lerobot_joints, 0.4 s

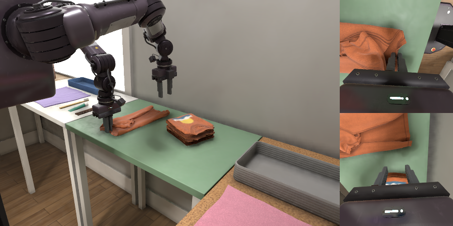R joints 105 4 -127 56 -64 29 60, 636 -87 142, 7 0 -100, 99 -10 7, 46. L joints 99 8 -127 103 -54 1 92, 389 21 13, 0 0 -100, -100 1 0, 6. Torso joints 734. Base. Camera -192 -777 482, 72 58 -38, 63 -78 2
{"right_j1.pos": 104.7, "right_j2.pos": 4.3, "right_j3.pos": -127.0, "right_j4.pos": 55.5, "right_j5.pos": -64.4, "right_j6.pos": 28.7, "right_j7.pos": 60.1, "right_grip.pos": 42, "left_j1.pos": 98.7, "left_j2.pos": 7.9, "left_j3.pos": -126.7, "left_j4.pos": 102.6, "left_j5.pos": -53.8, "left_j6.pos": 0.9, "left_j7.pos": 91.8, "left_grip.pos": 5, "t1.pos": 733.6, "forward.pos": 0.0, "left.pos": 0.0, "turn_left.pos": 0.0}

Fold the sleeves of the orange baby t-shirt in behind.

{"right_j1.pos": 104.7, "right_j2.pos": 4.2, "right_j3.pos": -127.1, "right_j4.pos": 55.3, "right_j5.pos": -64.4, "right_j6.pos": 28.9, "right_j7.pos": 60.0, "right_grip.pos": 42, "left_j1.pos": 98.4, "left_j2.pos": 8.0, "left_j3.pos": -126.8, "left_j4.pos": 102.3, "left_j5.pos": -53.6, "left_j6.pos": 1.3, "left_j7.pos": 91.5, "left_grip.pos": 1, "t1.pos": 733.3, "forward.pos": 0.0, "left.pos": 0.0, "turn_left.pos": 0.0}
